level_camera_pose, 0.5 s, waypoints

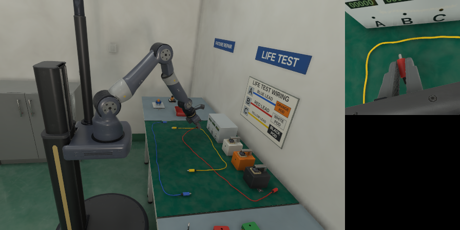R 224 594 1194, 52 81 29, 43 5 -90, 12. Base. Camera 665, 3 40 91, 100 -8 0
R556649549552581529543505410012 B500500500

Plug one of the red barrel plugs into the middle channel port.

R565640549560579510517500401000
